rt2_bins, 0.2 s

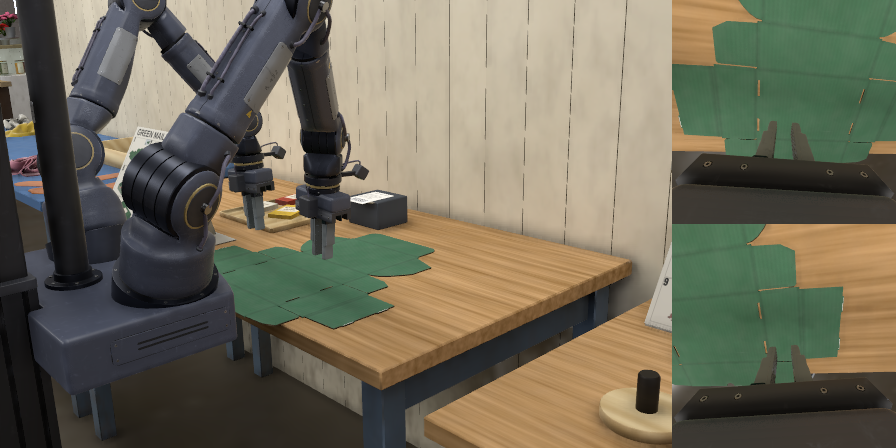R 421 -77 109, 0 8 -100, 0 -100 -8, 20. L 432 170 114, 0 -9 -100, 1 -100 9, 20. Base. Camera -398 -1141 531, 60 75 -27, 77 -63 -4

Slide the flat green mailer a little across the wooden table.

0 131 159 103 130 128 128 209 126 146 101 125 128 128 209 128 128 128
